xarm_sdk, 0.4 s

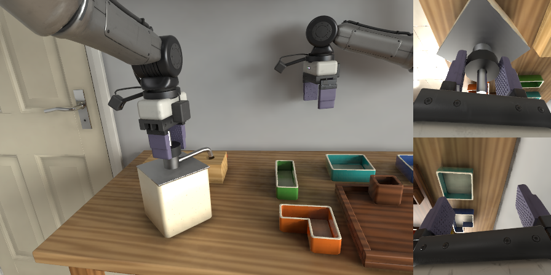R 321 -125 183, 0 0 -100, 83 -56 0, 94. L 355 314 165, 0 0 -100, 48 -88 0, 45. Base. Camera -122 543 361, 78 -53 -33, -58 -81 -8
right.set_servo_cartesian([321.0, -124.9, 183.1, 179.9, 0.0, 55.8])
right.set_gripper_position(850)
left.set_servo_cartesian([355.3, 314.1, 164.6, -179.9, 0.2, 28.9])
left.set_gripper_position(404)
base.move(0.0, 0.0, 0.0)

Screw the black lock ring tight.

right.set_servo_cartesian([321.1, -124.7, 183.3, 179.9, -0.1, 55.8])
left.set_servo_cartesian([355.3, 314.1, 163.6, -179.9, 0.2, -8.2])
left.set_gripper_position(299)
base.move(-0.1, -0.1, 0.0)
